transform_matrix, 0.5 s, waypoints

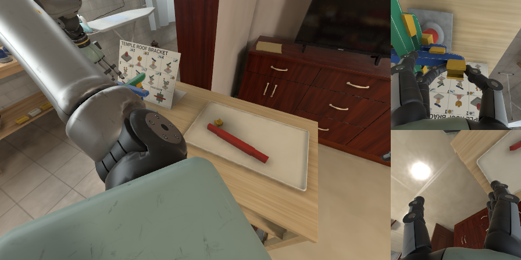R 590 -12 294, 0 0 -100, 0 100 0, 126, tips 0 -75 145, 23 74 147, 0 74 147, -23 74 147. L -4 853 228, 16 9 -98, -62 79 -3, 28, tips 0 24 144, 23 -78 145, 0 -22 146, -23 -77 145. Base. Head 65 48. Camera 86 75 599, 28 60 -75, 91 -42 0
right matrix: -1.000 0.000 -0.002 0.590 0.000 1.000 -0.002 -0.012 0.002 -0.002 -1.000 0.294; gripper: 0.126; thumb: 0.000 -0.075 0.145; index: 0.023 0.074 0.147; middle: 0.000 0.074 0.147; ring: -0.023 0.074 0.147
left matrix: -0.771 -0.616 0.163 -0.004 -0.611 0.787 0.086 0.853 -0.181 -0.033 -0.983 0.228; gripper: 0.028; thumb: 0.000 0.024 0.144; index: 0.023 -0.078 0.145; middle: 0.000 -0.022 0.146; ring: -0.023 -0.077 0.145
base: 0.000 0.000 0.000
head: 1.132 0.838

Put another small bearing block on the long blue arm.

right matrix: -1.000 0.000 -0.002 0.590 0.000 1.000 -0.001 -0.012 0.002 -0.001 -1.000 0.294
left matrix: -0.771 -0.615 0.162 -0.004 -0.610 0.788 0.086 0.853 -0.180 -0.033 -0.983 0.228; gripper: 0.036; thumb: 0.000 0.029 0.144; middle: 0.000 -0.027 0.147
